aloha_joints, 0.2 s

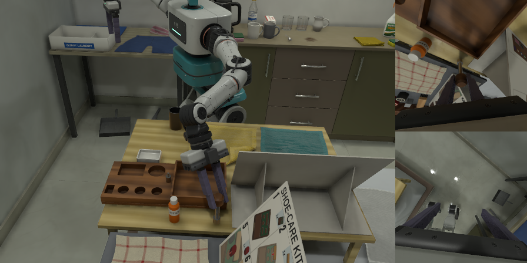R joints 131 46 -105 108 -59 97 -120, 390 -204 257, 0 0 -100, 0 -100 0, 128. L joints 98 77 -103 46 -114 78 -106, 362 838 97, -9 49 -87, -98 -20 -1, 33. Torso joints 260. Base. Camera 718 1435 809, -36 -75 -56, -91 42 2
[1.714, 1.338, -1.799, 0.796, -1.982, 1.359, -1.854, 0.26, 2.287, 0.807, -1.825, 1.879, -1.025, 1.689, -2.100, 1.00, 0.260, 0.000, 0.000, 0.000]

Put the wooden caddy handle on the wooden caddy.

[1.795, 1.344, -1.770, 0.832, -2.042, 1.453, -1.867, 0.23, 2.286, 0.808, -1.826, 1.879, -1.025, 1.688, -2.100, 1.00, 0.260, 0.000, 0.000, 0.000]
